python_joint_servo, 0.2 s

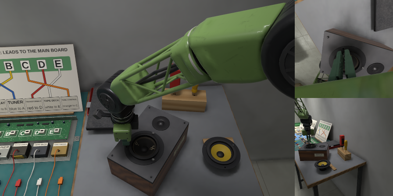R joints -16 36 98 0 46 145, 832 224 145, -1 0 -100, 78 -63 -1, 8. Torso joints 565. Base. Camera 423 445 840, 55 -42 -72, -63 -78 -2
arm.servo_j([-0.280, 0.630, 1.714, 0.008, 0.803, 2.523])
arm.gripper.move(0.008)
torso.move(0.565)
base.move(0.000, 0.000, 0.000)

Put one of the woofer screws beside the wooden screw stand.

arm.servo_j([-0.239, 0.585, 1.775, 0.007, 0.787, 2.421])
arm.gripper.move(0.000)
